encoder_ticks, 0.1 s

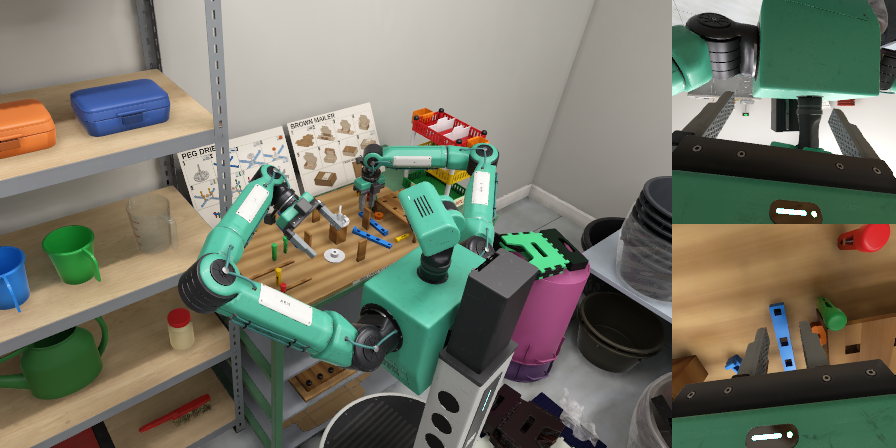R joints 125 57 -123 103 -74 83 50, 568 -358 69, 1 0 -100, -17 -99 0, 36. L joints 143 44 -115 111 7 103 -106, 294 151 337, -83 -24 -51, 20 -97 13, 110. Torso joints 453. Base. Camera -418 921 1166, 53 -60 -60, -71 -70 7
3466,2700,652,3221,1210,2993,2612,36,3671,2543,738,3314,2129,3216,843,110,453,0,0,2048

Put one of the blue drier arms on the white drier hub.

3460,2700,650,3225,1205,2986,2616,36,3670,2543,738,3313,2129,3216,843,110,453,0,0,2048
